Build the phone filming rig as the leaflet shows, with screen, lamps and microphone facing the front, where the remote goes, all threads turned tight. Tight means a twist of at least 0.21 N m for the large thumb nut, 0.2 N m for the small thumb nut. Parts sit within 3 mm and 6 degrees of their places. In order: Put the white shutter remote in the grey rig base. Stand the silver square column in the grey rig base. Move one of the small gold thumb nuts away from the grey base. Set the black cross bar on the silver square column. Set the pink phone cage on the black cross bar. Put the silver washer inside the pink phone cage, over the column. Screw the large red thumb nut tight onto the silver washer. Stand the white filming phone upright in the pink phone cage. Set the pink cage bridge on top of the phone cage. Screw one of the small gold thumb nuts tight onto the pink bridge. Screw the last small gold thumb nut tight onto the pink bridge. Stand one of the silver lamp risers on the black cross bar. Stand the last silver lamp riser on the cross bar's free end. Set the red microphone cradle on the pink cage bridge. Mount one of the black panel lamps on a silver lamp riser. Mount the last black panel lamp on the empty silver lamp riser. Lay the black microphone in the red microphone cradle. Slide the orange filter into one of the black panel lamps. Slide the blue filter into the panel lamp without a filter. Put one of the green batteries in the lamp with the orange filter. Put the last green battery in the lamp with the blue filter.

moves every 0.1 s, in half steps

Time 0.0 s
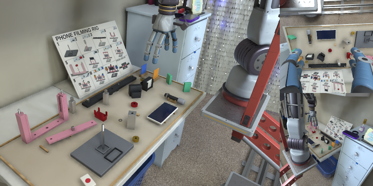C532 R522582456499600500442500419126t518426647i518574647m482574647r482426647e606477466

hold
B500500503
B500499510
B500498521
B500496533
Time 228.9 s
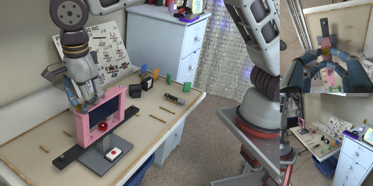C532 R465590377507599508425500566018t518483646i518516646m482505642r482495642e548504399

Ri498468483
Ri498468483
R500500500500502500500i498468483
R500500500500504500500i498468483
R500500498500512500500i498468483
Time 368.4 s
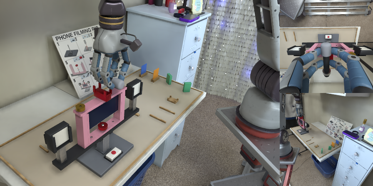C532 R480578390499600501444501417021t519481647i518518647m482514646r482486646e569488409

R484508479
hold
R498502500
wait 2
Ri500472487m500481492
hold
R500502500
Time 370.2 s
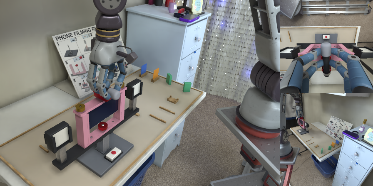C532 R478585388498600501444499417021t519481647i518518647m482514646r482486646e566490408

hold
Rt500514495i500478491m500486495r500514495
Rt500505499i500492498m500495499r500505499
Rt500499500i500500501m500501500r500499500
Ri500501500
Rt500500499
Rt500500499i500500499m500500499r500499499
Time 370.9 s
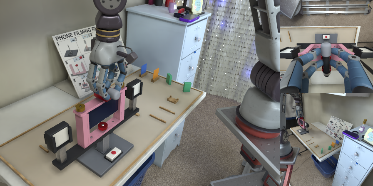C532 R478585388498600501444499417025t519479647i518521648m482516647r482484646e566490408

Rt500497500i500502500m500503500r500497500
Rt500493500i500506499m500509500r500491500
Rt500491500i500508499m500512500r500489501
Rt500495500i500506499m500509500
Rt500499500i500503500
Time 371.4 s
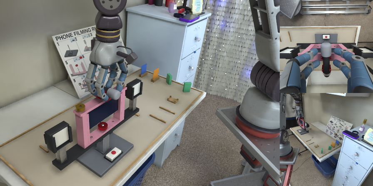C532 R478585388498600501444500417041t519471647i518528647m482526646r482474647e566490408

hold
Rt500501500
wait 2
R500494500
R502486502
R503472510500502500500
R506464523500508500500
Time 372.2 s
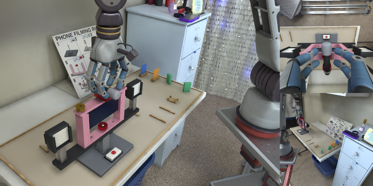C532 R478582389498600501443500418041t519472647i518529647m482528647r482472647e567489408

R516468547500516500500
R526478574500524500500
R534498599500532500500
R537512611500536500500
R541528618500538498500
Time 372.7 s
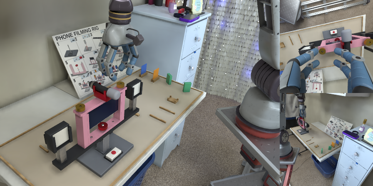C532 R485579409498600501427499432041t519472647i518529647m482528647r482472647e575485416

R541534618500538500500
R541540616500538500500
R541542614500538500500
R539544613500538498500
R539544613500536498500
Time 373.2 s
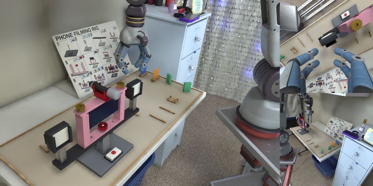C532 R495589438499600500408499460041t519472647i518529647m482528647r482472647e579483425

R539544613502536500500
R541544614502536500500
R539544613502536500500
R539544613500536500500
R539546613500538500500
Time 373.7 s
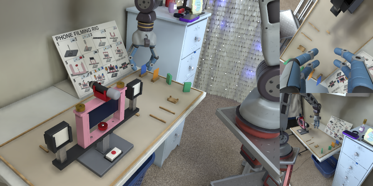C532 R504599464499600500401499487041t519472647i518529647m482528647r482472647e578485436

R539546613502538498500
R539546613502536498500
R539544613502536500500
R539544613500538500500
R539544613502536500500
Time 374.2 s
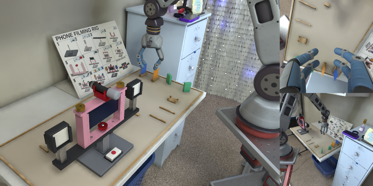C532 R515612495499600500403499523041t519472647i518529647m482528647r482472647e575490451

R539544613502536500500
R539544611502536498500
R536544607500536498500
R533542597500532500500
R524536572502524500500
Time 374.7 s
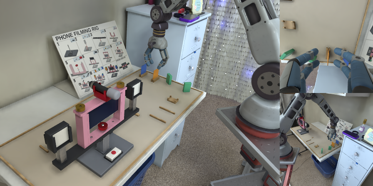C532 R525623523500600499414500551041t519472647i518529647m482528647r482472647e573499469

R517528545502514500500
R506518521502506500500
R503512508
hold
hold
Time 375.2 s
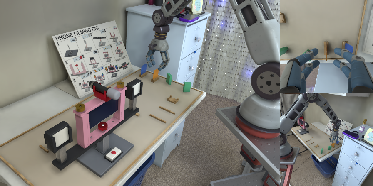C532 R527627529500600500418500557041t519472647i518529647m482528647r482472647e573503474

hold
R498504500t500502500i500498500m500498500r500502500
R498510500t500505500i500494500m500495500r500505500
R500520502500502500500t500505500r500505500
R500524502t500505500i500495500m500495500r500505500
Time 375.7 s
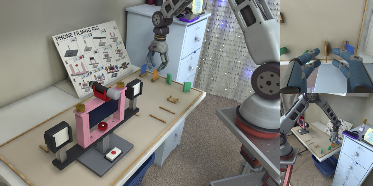C532 R527630529500600501418499557031t519477647i518524647m482524647r482476647e572503475

R500522500t500505500i500495500m500495500r500505500
R500516498t500505500i500495500m500495500r500505500
Rt500503499i500495499m500496499r500505499
Rt500508497i500488496m500489496r500512496
Rt500501500i500498500m500499500r500502500
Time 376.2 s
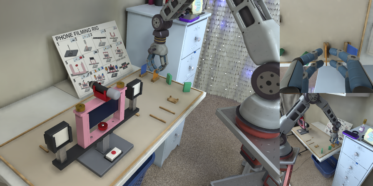C532 R527633529500600500418499557016t519484645i518516645m482516645r482485645e571505476

Rt500503500i500495499m500495499r500504499
Rt500496502i500505502m500504502r500495502
Rt500501501i500500501m500500501r500500501
Rt500503500i500498501m500498501r500502501
Rt500505500
Rt500505500i500495500m500496500r500504500
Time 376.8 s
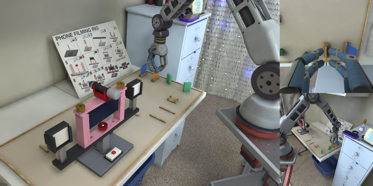C532 R527633529500600501418499557011t519486646i518513646m482514646r482487646e571505476

Rt500504500i500495500m500496500r500504500
Rt500505500i500495500m500496500r500504500
Rt500504500i500495500m500496500r500504500
Rt500500501i500499500m500496500r500505500
Rt500499500m500496500r500505500
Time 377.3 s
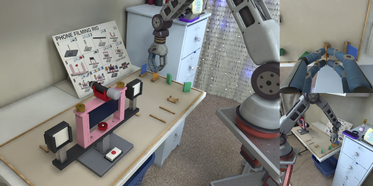C532 R527633529500600501418499557001t519492647i518508647m482509647r482492647e571505476

Rt500510495i500485493m500487494r500513494
Rt500520489i500472484m500474485r500526484
Rt500527484i500464475m500465475r500535474
Rr500534476
Rt500525485
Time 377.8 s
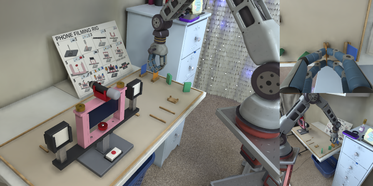C532 R527633529500600501418499557000t519494646i518506646m482507646r482494646e571505476

Rt500524485
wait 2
R500496502
R500490502
R500480500
R498472498
R495464490
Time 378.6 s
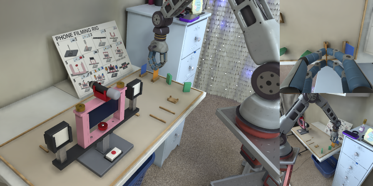C532 R527629529500600501418499557000t519494646i518506646m482507646r482494646e572503474

R488460477
R476456454
R465458433
R455458412
R448460400
